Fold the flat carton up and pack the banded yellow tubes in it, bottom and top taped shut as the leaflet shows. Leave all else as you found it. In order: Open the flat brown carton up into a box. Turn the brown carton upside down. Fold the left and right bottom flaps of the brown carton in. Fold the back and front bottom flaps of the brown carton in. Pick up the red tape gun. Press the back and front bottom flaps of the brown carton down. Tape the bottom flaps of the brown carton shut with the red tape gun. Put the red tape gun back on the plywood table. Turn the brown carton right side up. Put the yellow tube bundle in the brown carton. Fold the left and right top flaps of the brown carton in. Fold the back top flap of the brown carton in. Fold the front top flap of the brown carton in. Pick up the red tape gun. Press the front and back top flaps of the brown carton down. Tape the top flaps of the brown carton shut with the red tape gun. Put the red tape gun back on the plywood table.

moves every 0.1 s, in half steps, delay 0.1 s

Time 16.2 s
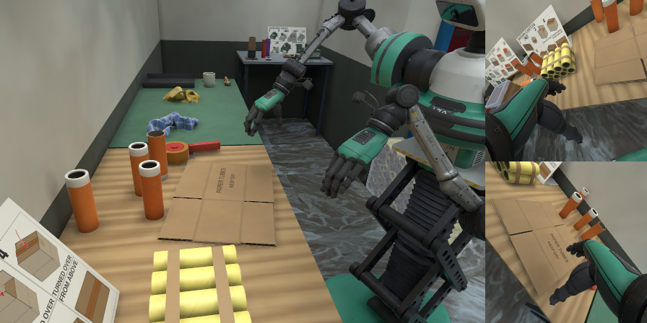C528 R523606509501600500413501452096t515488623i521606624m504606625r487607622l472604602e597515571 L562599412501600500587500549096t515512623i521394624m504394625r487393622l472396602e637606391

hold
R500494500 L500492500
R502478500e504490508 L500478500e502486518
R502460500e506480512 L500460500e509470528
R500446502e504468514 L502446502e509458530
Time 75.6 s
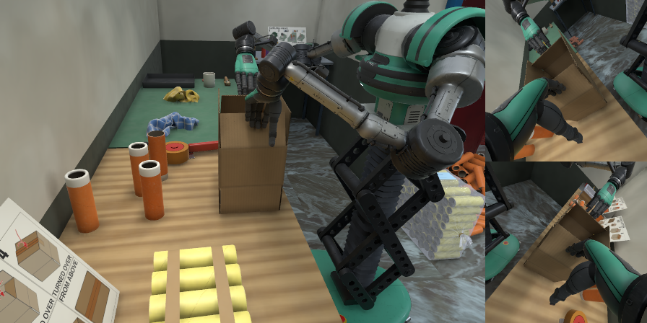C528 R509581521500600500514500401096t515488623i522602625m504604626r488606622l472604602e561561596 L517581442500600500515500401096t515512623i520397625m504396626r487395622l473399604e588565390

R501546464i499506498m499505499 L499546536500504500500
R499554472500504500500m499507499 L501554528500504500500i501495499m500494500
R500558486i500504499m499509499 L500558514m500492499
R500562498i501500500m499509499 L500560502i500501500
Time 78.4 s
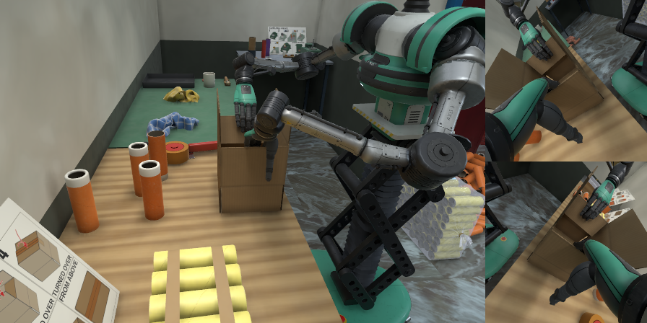C528 R509606521500600499511499401096t515488623i521602625m504604626r488607622l472602603e566568596 L518605442500600501512501401096t515512623i521393624m504394625r487393622l472397603e594572392

R501468468m500502500l500502499 L495470530
R503450464i499494501 L497452534i499504501m500499500
R505440474i499496501 L499440526i499502501m500497500
R504434490i499498500 L500434512i499500500
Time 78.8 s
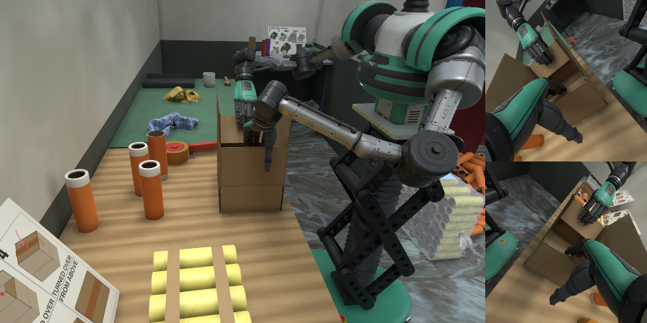C528 R509600515500600500511500401096t515488623i521595627m504606626r488607622l472604602e563567594 L517600448500600500512500401096t515512623i521400626m504397625r487393622l472398603e590572393

R500428508i500500499 L502428492i500497499
R501430530i501509498 L499432470i500494498
R507442558i501512498 L491444442i501495498
R518460578i501510498 L482458420
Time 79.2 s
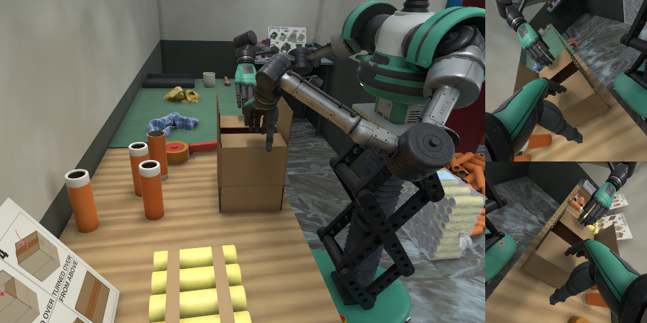C528 R509586516500600500511500401096t515488623i520595627m504606626r488607622l472604602e560563595 L516586446500600500512500401096t515512623i520400626m504394625r487393622l472397603e587567392

R530474591 L472472411
R546482585i500502499 L456482417
R571490560 L431490442
R591496534 L407494466
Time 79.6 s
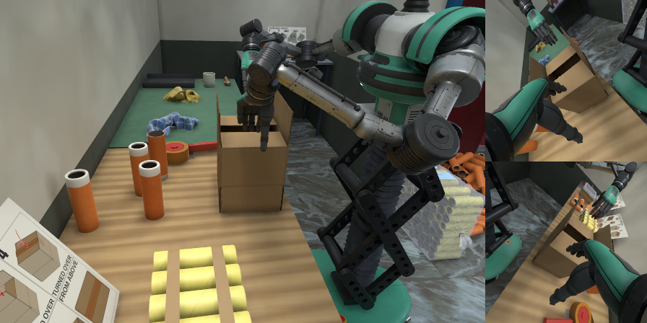C528 R515579533500600500511500401096t515488623i521604625m504606626r488607622l472604602e570557607 L510579429500600501512501401096t515512623i521399626m504394625r487393622l472397603e585562390

R605500522e588416570 L394498482
R600502504e575392558 L398498498
R583502474e541432529 L419498526
R561502445 L443500553
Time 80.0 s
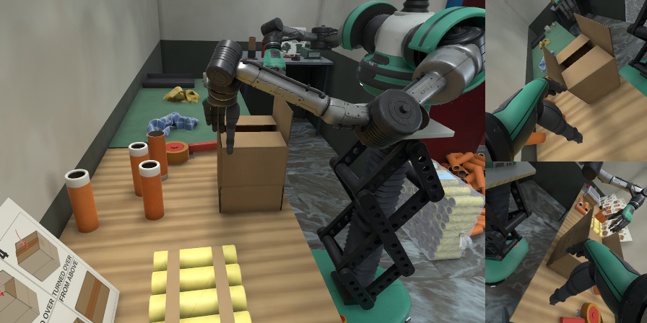C528 R535579538499600500511500401096t515488623i521602626m504606626r488607622l472604602e587541621 L491578425501600501512501401096t515512623i521399626m504394625r487393622l472397603e568552400

R536500415 L466500581
R520498396 L478502601
R513496388 L484500608
R512498396 L486498600
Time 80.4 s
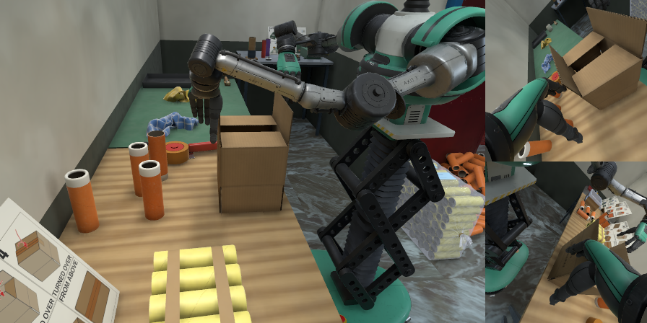C528 R544579522500600500511500401096t515488623i521602626m504606626r488607622l472604602e580553614 L482578440500600500512500401096t515512623i521399626m504394625r487393622l472397603e561549411

R510498418 L492498578
R509498444 L495498552
R505500474 L499498526
hold
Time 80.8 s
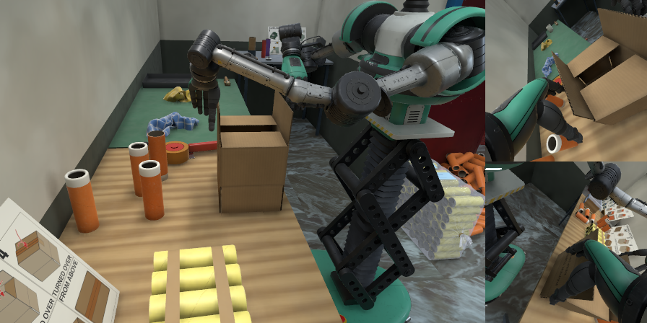C528 R546578505500600501511500401096t515488623i521602626m504606626r488607622l472604602e566564600 L480578456500600500512500401096t515512623i521399626m504394625r487393622l472397603e558550418

hold
hold
R494498498 L506500500
R488498496 L512500500500502500500
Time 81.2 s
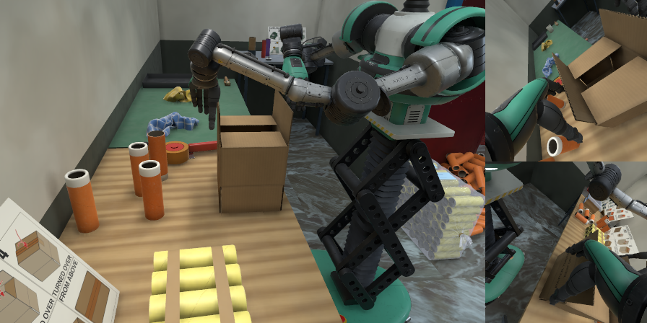C528 R546578504500600500511500401096t515488623i521602626m504606626r488607622l472604602e566564600 L480578457500600500512500401096t515512623i521399626m504394625r487393622l472397603e558550418

R478496494 L520502500
R468496493 L524500499500502500500
R460492493 L530500501i500495498e517516474
R456492493 L532500501i500494498
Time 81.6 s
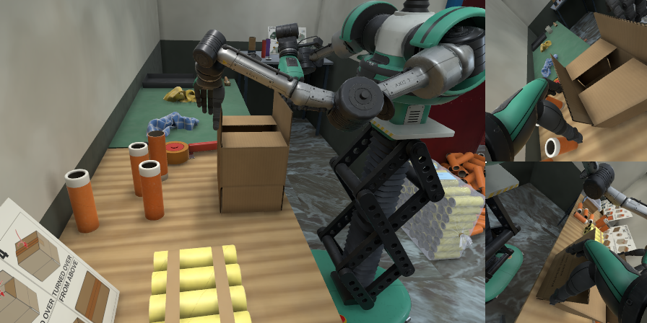C528 R542578503500600500511500401096t515488623i521602626m504606626r488607622l472604602e564564597 L484578457500600500511500401096t515512623i521399626m504394625r487393622l472397603e560553416

R452492495l499500500 L534500503i501493498
R452498495 L534504505i503492498
R452506495l495501500 L534508507i503493498
R452514495 L534512507i504495498
